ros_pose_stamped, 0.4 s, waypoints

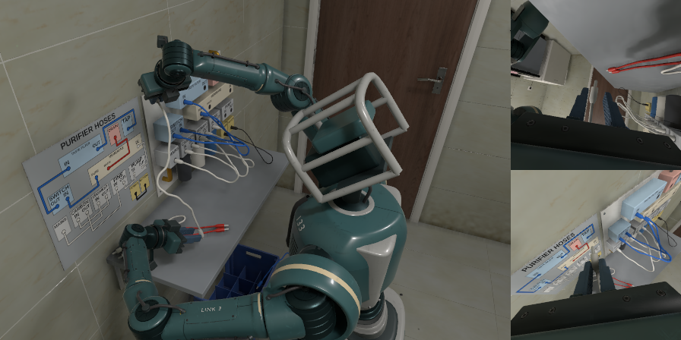R 558 -64 1369, 62 -39 -67, -52 -85 2, 13. L 470 -34 949, -38 -79 -49, 89 -45 3, 28. Base. Camera -21 691 1763, 31 -77 -56, -93 -38 1
right_pose: {position: {x: 0.5582, y: -0.0638, z: 1.3695}, orientation: {x: 0.882, y: -0.243, z: 0.386, w: 0.117}}
right_gripper: {position: 0.0127}
left_pose: {position: {x: 0.4700, y: -0.0336, z: 0.9489}, orientation: {x: 0.739, y: 0.444, z: -0.423, w: 0.277}}
left_gripper: {position: 0.0278}
base: {forward: 0.0000, left: 0.0000, turn_left: 0.000}

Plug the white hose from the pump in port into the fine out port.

right_pose: {position: {x: 0.5579, y: -0.0637, z: 1.3695}, orientation: {x: 0.882, y: -0.243, z: 0.386, w: 0.117}}
right_gripper: {position: 0.0000}
left_pose: {position: {x: 0.4591, y: -0.0483, z: 0.9501}, orientation: {x: 0.739, y: 0.437, z: -0.431, w: 0.278}}
base: {forward: 0.0002, left: -0.0002, turn_left: 0.000}
